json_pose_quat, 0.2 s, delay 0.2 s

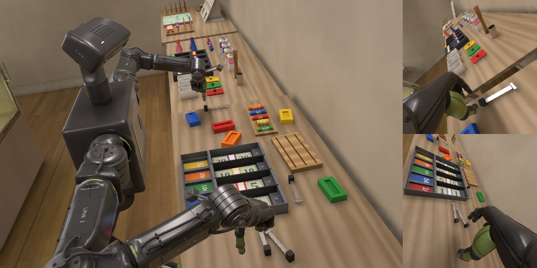R 352 -341 183, 1 0 -100, 63 78 0, 77, tips 15 1 124, 24 92 126, 6 93 125, -10 41 66, -22 39 59. L 348 652 84, 0 0 -100, -1 -100 0, 15, tips 15 -25 125, 15 -68 126, 7 -43 75, -10 -40 67, -21 -39 60. Base. Camera 249 -911 847, 3 85 -53, 99 -12 -12
{"right": {"position": [0.352, -0.341, 0.183], "rotation": [0.003, 0.332, 0.943, -0.001], "gripper": 0.077, "thumb": [0.015, 0.001, 0.124], "index": [0.024, 0.092, 0.126], "middle": [0.006, 0.093, 0.125], "ring": [-0.010, 0.041, 0.066], "little": [-0.022, 0.039, 0.059]}, "left": {"position": [0.348, 0.652, 0.084], "rotation": [0.002, 1.000, -0.005, 0.001], "gripper": 0.015, "thumb": [0.015, -0.025, 0.125], "index": [0.015, -0.068, 0.126], "middle": [0.007, -0.043, 0.075], "ring": [-0.010, -0.040, 0.067], "little": [-0.021, -0.039, 0.060]}, "base": [0.000, 0.000, 0.000]}

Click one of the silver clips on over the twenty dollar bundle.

{"right": {"gripper": 0.076, "little": [-0.021, 0.039, 0.059]}, "left": {"position": [0.350, 0.651, 0.075], "rotation": [0.002, 1.000, -0.010, 0.001], "index": [0.015, -0.069, 0.126], "middle": [0.006, -0.043, 0.075]}}
